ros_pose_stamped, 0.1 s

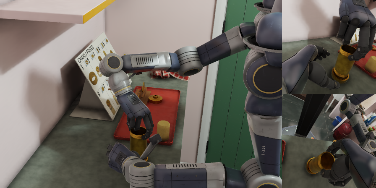R 434 54 924, 0 0 -100, -93 37 0, 50, tips 16 14 124, 24 79 126, 7 78 126, -10 43 56, -22 42 51. L 438 110 867, 1 -79 -61, -96 17 -23, 85, tips 15 3 124, 21 -97 126, 4 -97 125, -13 -97 122, -28 -98 106. Base. Camera 121 926 1511, 30 -85 -44, -94 -35 3
right_pose: {position: {x: 0.4340, y: 0.0540, z: 0.9242}, orientation: {x: -0.563, y: 0.826, z: 0.001, w: 0.000}}
right_gripper: {position: 0.0500}
right_thumb: {thumb_x: 0.0160, thumb_y: 0.0137, thumb_z: 0.1244}
right_index: {index_x: 0.0242, index_y: 0.0790, index_z: 0.1257}
right_middle: {middle_x: 0.0067, middle_y: 0.0783, middle_z: 0.1255}
right_ring: {ring_x: -0.0099, ring_y: 0.0428, ring_z: 0.0559}
right_little: {little_x: -0.0219, little_y: 0.0420, little_z: 0.0506}
left_pose: {position: {x: 0.4381, y: 0.1099, z: 0.8666}, orientation: {x: 0.539, y: -0.718, z: 0.356, w: 0.258}}
left_gripper: {position: 0.0851}
left_thumb: {thumb_x: 0.0147, thumb_y: 0.0032, thumb_z: 0.1244}
left_index: {index_x: 0.0213, index_y: -0.0969, index_z: 0.1255}
left_middle: {middle_x: 0.0039, middle_y: -0.0970, middle_z: 0.1255}
left_ring: {ring_x: -0.0127, ring_y: -0.0969, ring_z: 0.1219}
left_little: {little_x: -0.0281, little_y: -0.0981, little_z: 0.1056}
base: {forward: 0.0000, left: 0.0000, turn_left: 0.000}

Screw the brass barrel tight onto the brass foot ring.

right_pose: {position: {x: 0.4328, y: 0.0543, z: 0.9197}, orientation: {x: -0.563, y: 0.826, z: 0.001, w: 0.000}}
right_gripper: {position: 0.0352}
right_thumb: {thumb_x: 0.0177, thumb_y: 0.0338, thumb_z: 0.1213}
right_index: {index_x: 0.0230, index_y: 0.0684, index_z: 0.1241}
right_middle: {middle_x: 0.0066, middle_y: 0.0693, middle_z: 0.1235}
right_ring: {ring_x: -0.0103, ring_y: 0.0423, ring_z: 0.0560}
right_little: {little_x: -0.0214, little_y: 0.0413, little_z: 0.0510}
left_pose: {position: {x: 0.4324, y: 0.0937, z: 0.8484}, orientation: {x: 0.539, y: -0.718, z: 0.356, w: 0.257}}
left_index: {index_x: 0.0213, index_y: -0.0964, index_z: 0.1256}
left_middle: {middle_x: 0.0040, middle_y: -0.0971, middle_z: 0.1255}
left_ring: {ring_x: -0.0127, ring_y: -0.0971, ring_z: 0.1219}
left_little: {little_x: -0.0281, little_y: -0.0982, little_z: 0.1058}
